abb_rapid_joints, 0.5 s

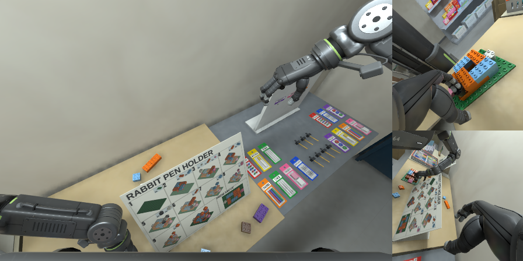R joints 95 65 -78 105 123 -79 -45, 448 -219 423, 0 0 -100, 6 100 0, 51, tips 13 8 105, 20 71 105, 6 71 105, -8 34 55, -18 33 50. L joints 54 65 -122 134 64 -53 -83, 110 204 58, 6 3 -100, 90 43 6, 49, tips 12 -7 104, 20 -70 105, 6 -69 105, -8 -34 55, -18 -33 50. Torso joints 819. Base. Head 0 52. Camera 128 -1 702, 62 0 -78, 0 -100 0
T_ROB_R: MoveAbsJ [95.4,65.4,-78.2,105.2,122.7,-78.6,-44.5], vmax, fine, tool0;
T_ROB_R: g_MoveTo 51.2;
T_ROB_R: Set_thumb [12.8,7.5,104.6];
T_ROB_R: Set_index [19.6,71.2,105.1];
T_ROB_R: Set_middle [5.5,71.5,105.3];
T_ROB_R: Set_ring [-8.4,33.6,55.4];
T_ROB_R: Set_little [-18.1,32.6,49.9];
T_ROB_L: MoveAbsJ [54.3,64.6,-122.4,134.4,64.5,-53.2,-83.4], vmax, fine, tool0;
T_ROB_L: g_MoveTo 49.5;
T_ROB_L: Set_thumb [12.2,-7.4,104.3];
T_ROB_L: Set_index [19.8,-69.7,105.0];
T_ROB_L: Set_middle [5.5,-69.2,104.7];
T_ROB_L: Set_ring [-8.2,-33.8,55.1];
T_ROB_L: Set_little [-17.7,-32.9,49.6];
Set_torso [818.5];
Set_base [0.0,0.0,0.0];
Set_head [0.0,51.6];

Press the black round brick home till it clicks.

T_ROB_R: MoveAbsJ [95.5,65.5,-78.2,105.2,122.8,-78.7,-44.4], vmax, fine, tool0;
T_ROB_R: g_MoveTo 51.5;
T_ROB_R: Set_thumb [13.0,7.7,104.6];
T_ROB_R: Set_index [20.4,71.8,105.4];
T_ROB_R: Set_middle [5.5,71.3,105.2];
T_ROB_R: Set_ring [-8.4,33.6,55.6];
T_ROB_R: Set_little [-17.5,32.8,49.1];
T_ROB_L: MoveAbsJ [55.1,66.2,-122.0,137.4,62.7,-55.0,-81.5], vmax, fine, tool0;
T_ROB_L: g_MoveTo 55.8;
T_ROB_L: Set_index [19.8,-75.0,105.8];
T_ROB_L: Set_middle [4.5,-76.7,106.5];
T_ROB_L: Set_little [-18.0,-33.4,49.2];
Set_base [0.0,-0.1,0.0];
Set_head [0.2,51.7];
